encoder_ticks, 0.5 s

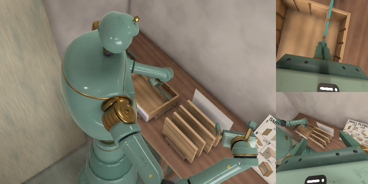R joints 54 69 -27 92 -88 99 -78, 458 -334 570, 28 79 -55, 94 -34 -1, 110. L joints 9 15 -21 79 42 -131 2, 317 335 66, -24 47 -85, 89 47 0, 5. Torso joints 529. Base. Camera -49 -840 1566, 14 59 -80, 98 -18 4
2663,2831,1745,3099,1048,3170,1155,110,2152,2223,1805,2950,2530,559,2068,5,529,0,0,2048

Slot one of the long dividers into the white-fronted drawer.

2664,2831,1745,3098,1048,3170,1155,110,2164,2225,1782,2906,2516,604,2057,0,528,0,0,2048
